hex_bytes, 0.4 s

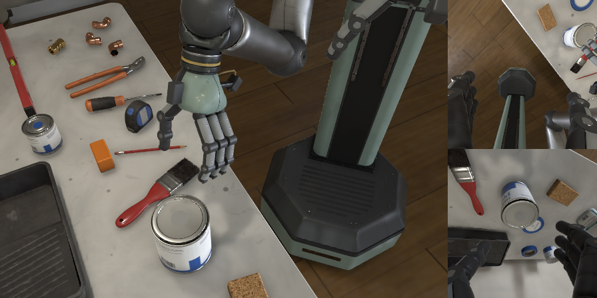R -65 521 436, -17 90 -40, 76 -14 -63, 95, tips 0 -57 145, 23 55 146, 0 55 147, -23 55 147. L 210 315 415, 0 100 0, -95 0 31, 126, tips 0 76 145, 23 -74 147, 0 -74 147, -23 -74 147. Camera 764, -1 76 65, 100 1 0

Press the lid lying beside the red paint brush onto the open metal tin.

done
